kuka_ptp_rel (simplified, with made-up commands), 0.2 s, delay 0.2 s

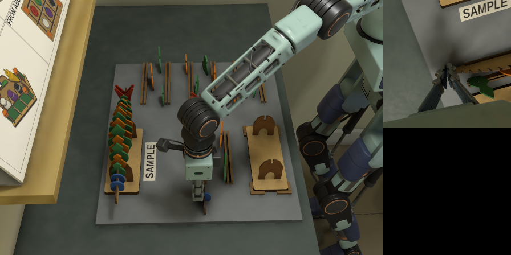R joints -41 72 -16 46 13 66 35, 586 366 51, 0 -7 -100, -9 -99 7, 3. Torso joints 402. Base. Camera 672 1150 1097, -6 -69 -72, -99 10 -1

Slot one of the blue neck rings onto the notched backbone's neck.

PTP_REL {A1 0.08, A2 -0.44, A3 0.07, A4 0.75, A5 0.20, A6 -0.56, A7 -0.20}
GRIP(0.0)
